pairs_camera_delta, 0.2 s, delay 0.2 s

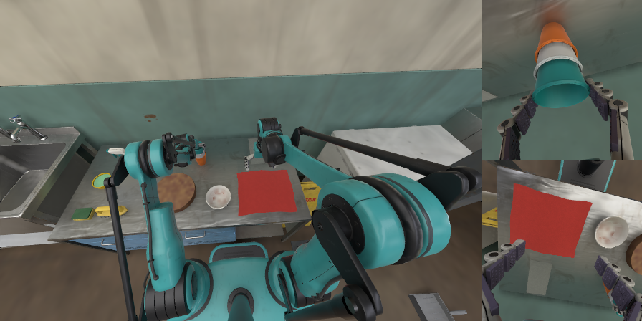R 96 34 770, 0 59 81, -100 6 -4, 116. L -288 -94 1058, 0 1 100, -100 -1 0, 81. Camera 974, 0 -59 -81

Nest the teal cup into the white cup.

R: position x=+0 y=+0 z=+1 | L: position x=+0 y=+2 z=+2 rotation rx=-0.1 ry=+0.0 rz=+0.0 grip=+35
